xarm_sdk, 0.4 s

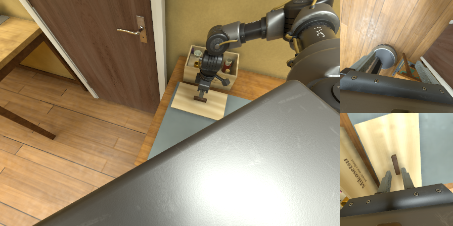R 424 -400 96, 0 0 -100, -67 75 0, 28. L 411 371 318, 0 0 -100, 84 -54 0, 110. Base. Head -30 62. Camera 106 -32 741, 41 -23 -88, -50 -87 0
right.set_servo_cartesian([423.6, -400.3, 96.3, 179.8, -0.1, -138.2])
right.set_gripper_position(218)
left.set_servo_cartesian([411.5, 370.8, 317.8, -180.0, 0.1, 57.2])
left.set_gripper_position(850)
base.move(0.0, 0.0, 0.0)
head.move(-29.9, 62.0)

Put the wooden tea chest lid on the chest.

right.set_servo_cartesian([422.7, -401.8, 45.0, 179.9, 0.1, -138.2])
left.set_servo_cartesian([411.4, 370.8, 317.7, -180.0, 0.1, 57.2])
